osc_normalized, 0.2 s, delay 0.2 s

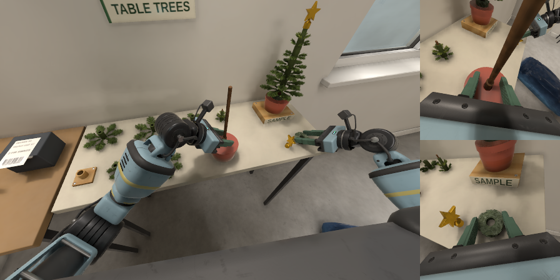R 545 -441 820, 69 43 -59, 53 -85 1, 52. L 526 -109 886, 30 -74 -60, -93 -37 0, 44. Base. Head -8 50. Camera 202 -11 1272, 64 -9 -77, -14 -99 0

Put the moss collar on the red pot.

[0.017, 0.054, 0.251, 0.002, 0.013, 0.045, 0.11, 0.024, 0.239, 0.035, -0.014, -0.011, -0.015, 0.19, 0.000, 0.000, 0.000, 0.000, 0.000]
